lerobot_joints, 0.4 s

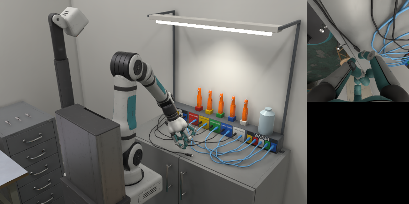R joints -17 2 133 -34 48 109, 448 11 62, 16 -39 -91, 33 -84 42, 39, tips 0 28 100, 13 -5 147, 16 22 108, -16 22 108, -14 -4 147. Torso joints 528. Base. Camera -586 -856 875, 63 67 -39, 72 -70 -3
{"j1.pos": -17.2, "j2.pos": 2.0, "j3.pos": 133.0, "j4.pos": -34.1, "j5.pos": 48.3, "j6.pos": 109.5, "grip.pos": 25, "thumb_x.pos": 0.0, "thumb_y.pos": 28.3, "thumb_z.pos": 100.3, "index_x.pos": 13.3, "index_y.pos": -4.5, "index_z.pos": 146.8, "middle_x.pos": 16.1, "middle_y.pos": 21.7, "middle_z.pos": 108.1, "ring_x.pos": -16.1, "ring_y.pos": 21.8, "ring_z.pos": 108.0, "little_x.pos": -13.8, "little_y.pos": -4.3, "little_z.pos": 146.8, "t1.pos": 528.4, "forward.pos": 0.0, "left.pos": 0.0, "turn_left.pos": 0.0}

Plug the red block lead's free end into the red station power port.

{"j1.pos": -17.4, "j2.pos": 3.0, "j3.pos": 132.9, "j4.pos": -34.6, "j5.pos": 47.8, "j6.pos": 110.4, "grip.pos": 25, "thumb_x.pos": 0.0, "thumb_y.pos": 28.1, "thumb_z.pos": 99.7, "index_x.pos": 13.2, "index_y.pos": -4.4, "index_z.pos": 146.8, "middle_x.pos": 16.2, "middle_y.pos": 21.7, "middle_z.pos": 108.8, "ring_x.pos": -16.2, "ring_y.pos": 22.0, "ring_z.pos": 108.1, "little_x.pos": -14.0, "little_y.pos": -4.9, "little_z.pos": 146.8, "t1.pos": 528.3, "forward.pos": 0.1, "left.pos": 0.0, "turn_left.pos": 0.0}
